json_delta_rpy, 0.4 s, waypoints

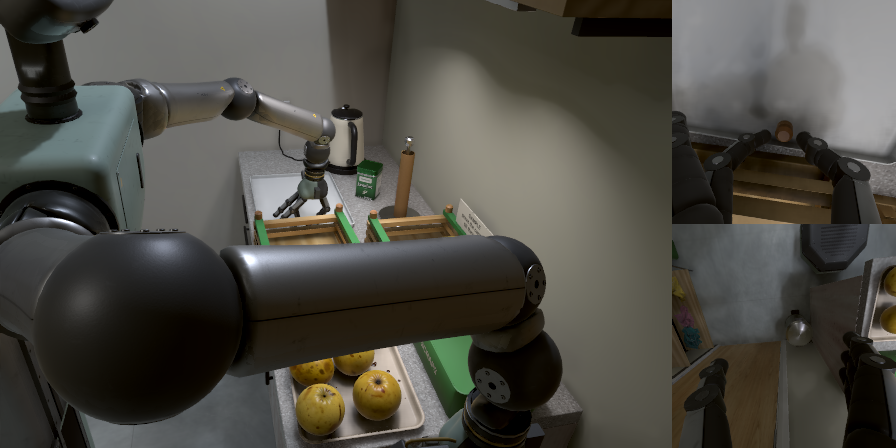R 505 -452 303, 0 0 -100, 0 100 0, 126, tips 0 -75 145, 23 74 147, 0 74 147, -23 74 147. L 520 613 35, -7 -1 -100, 99 8 -7, 28, tips 0 23 145, 23 -102 129, 0 -22 146, -23 -102 130. Base. Camera 273 -720 863, 21 83 -53, 98 -21 5

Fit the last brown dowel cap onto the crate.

{"right": {"position": {"x": 0.1, "y": 0.3, "z": 0.1}, "rotation": {"roll": 0.1, "pitch": 0.0, "yaw": 0.0}}, "left": {"position": {"x": 0.4, "y": -0.4, "z": -11.6}, "grip": 0.12, "thumb": {"thumb_x": 0.0, "thumb_y": -8.1, "thumb_z": 0.0}, "index": {"index_x": 0.0, "index_y": 0.1, "index_z": 0.5}, "middle": {"middle_x": 0.0, "middle_y": 6.6, "middle_z": 0.0}, "ring": {"ring_x": 0.0, "ring_y": -0.3, "ring_z": -0.2}}, "base": {"forward": 0.0, "left": 0.1, "turn_left": 0.0}}
